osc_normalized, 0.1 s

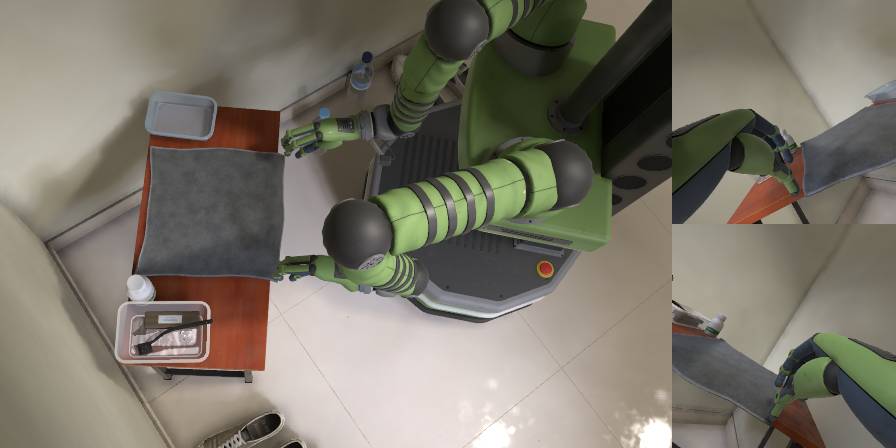R 520 129 576, 67 22 -70, 67 22 71, 25, tips 15 21 147, 23 61 144, 6 61 144. L 479 410 577, 70 10 -70, -70 -10 -71, 26, tips 15 -21 147, 23 -61 144, 6 -61 144. Camera 477 773 1915, -5 -35 -94, -98 -17 12

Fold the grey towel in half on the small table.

[0.037, -0.003, -0.062, 0.000, 0.000, 0.000, 0.58, 0.000, 0.000, 0.000, 0.000, 0.000, 0.000, 0.000, 0.000, 0.000, 0.037, -0.014, -0.062, 0.000, 0.000, 0.000, 0.57, 0.000, 0.000, 0.000, 0.000, 0.000, 0.000, 0.000, 0.000, 0.000]
